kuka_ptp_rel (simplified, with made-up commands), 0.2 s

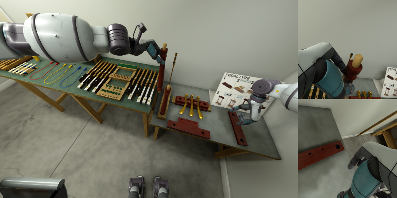R joints 97 80 -107 94 -84 85 -11, 487 -591 159, 20 30 -93, -91 -29 -29, 47, tips 22 12 153, 22 104 155, 9 54 93. L joints 113 47 -100 120 55 -35 106, 657 -52 477, -6 -73 -68, -100 7 1, 10, tips 22 -37 153, 24 -79 154, 9 -56 79. Torso joints 523. Base. Camera 157 2 788, 59 2 -81, 3 -100 0

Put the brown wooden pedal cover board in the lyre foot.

R: PTP_REL {A1 -0.16, A2 0.12, A3 -0.24, A4 0.62, A5 -5.28, A6 0.93, A7 -5.12}
R: GRIP(47.3)
L: PTP_REL {A1 0.00, A2 -0.03, A3 -0.01, A4 -0.05, A5 0.03, A6 0.02, A7 -0.02}
L: GRIP(0.0)
